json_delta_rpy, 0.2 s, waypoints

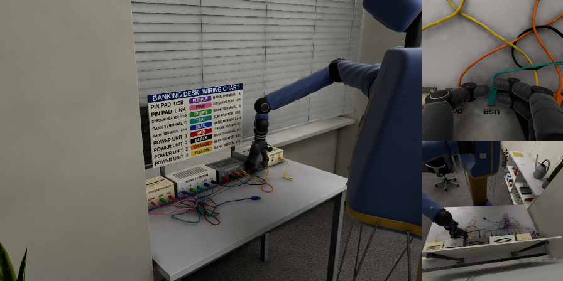R 675 -554 26, 6 2 -100, 40 92 4, 7, tips 0 -17 159, 15 9 160, -15 16 160. Camera 118 1081 721, 44 -85 -29, -89 -45 -2

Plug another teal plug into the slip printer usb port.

{"arm": {"position": {"x": 6.5, "y": -2.9, "z": 1.2}, "rotation": {"roll": 2.3, "pitch": 0.0, "yaw": 0.0}, "grip": 0.00, "thumb": {"thumb_x": 0.0, "thumb_y": 14.7, "thumb_z": -8.8}, "index": {"index_x": 0.0, "index_y": -11.5, "index_z": -6.3}, "middle": {"middle_x": 0.0, "middle_y": -13.0, "middle_z": -6.4}}}
